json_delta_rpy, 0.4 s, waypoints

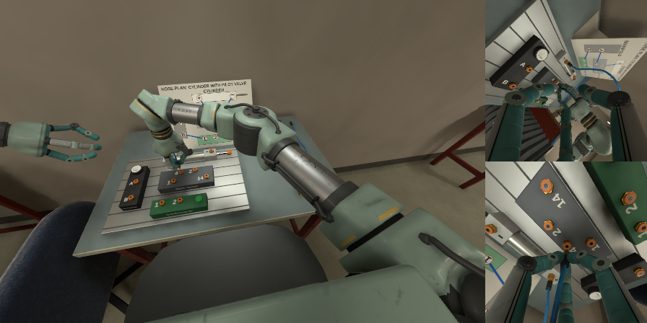R 543 162 114, 8 2 -100, -35 94 -1, 7, tips 0 -12 146, 8 6 145, -11 6 146. L 547 380 231, 33 -69 -65, 92 8 38, 44, tips 0 30 147, 26 -15 147, -26 -15 147. Base. Head -10 48. Camera 104 -10 574, 66 -12 -75, -17 -98 0

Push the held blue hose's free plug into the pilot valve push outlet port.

{"right": {"position": {"x": -4.1, "y": -3.2, "z": -8.4}, "rotation": {"roll": 1.3, "pitch": -0.7, "yaw": 0.0}, "grip": 0.00, "thumb": {"thumb_x": 0.0, "thumb_y": 14.2, "thumb_z": -7.5}, "index": {"index_x": -16.7, "index_y": -11.1, "index_z": -11.2}, "middle": {"middle_x": 19.9, "middle_y": -10.3, "middle_z": -12.6}}, "left": {"position": {"x": -0.2, "y": 0.3, "z": 0.0}, "thumb": {"thumb_x": 0.0, "thumb_y": 0.1, "thumb_z": 0.0}, "index": {"index_x": 0.1, "index_y": 0.0, "index_z": -0.1}, "middle": {"middle_x": 0.7, "middle_y": 0.5, "middle_z": -0.1}}, "base": {"forward": 0.1, "left": 0.0, "turn_left": 0.0}}
